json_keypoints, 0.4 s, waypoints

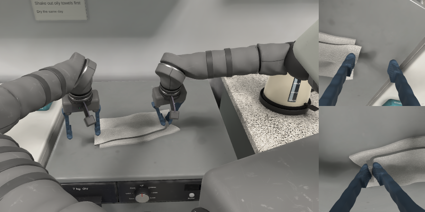R 656 -61 899, 30 -6 -95, 10 99 -3, 3. L 681 214 917, 25 5 -97, 10 99 7, 70. Camera -50 261 1497, 76 -32 -57, -39 -92 0
{"right": {"points": [619.0, -53.3, 1013.0, 654.4, -72.3, 899.4, 656.8, -49.2, 898.6]}, "left": {"points": [651.0, 208.6, 1033.2, 685.0, 258.7, 920.3, 676.2, 169.5, 913.8]}}

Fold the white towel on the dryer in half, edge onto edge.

{"right": {"points": [626.1, -52.3, 1027.0, 657.2, -73.8, 912.7, 659.2, -54.0, 911.3]}, "left": {"points": [651.3, 208.4, 1033.3, 685.1, 258.7, 920.4, 676.2, 169.5, 913.7]}}
